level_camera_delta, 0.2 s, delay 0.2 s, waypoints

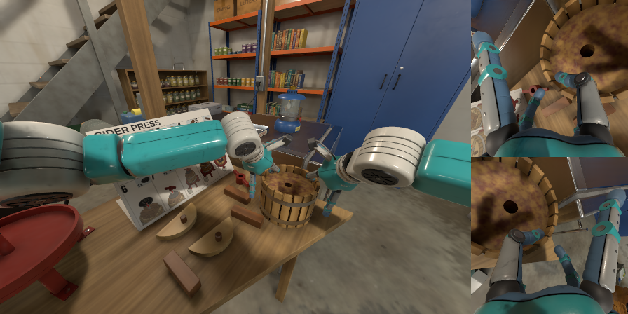R 240 260 360, 6 70 71, 100 0 -9, 27, tips 0 -20 123, 92 0 112, 0 20 123, -92 0 112. L 89 260 415, 38 72 58, 83 1 -56, 27, tips 0 21 123, 93 0 112, 0 -20 123, -93 0 112. Base. Head 16 28. Camera 1120, 0 47 88, 100 0 0

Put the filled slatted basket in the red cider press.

R500524500501499501501t500500500i503500496m500500501r497500497 L500522500500501499500t500500500i503500497m500500500r497500497 B500500501 E499499
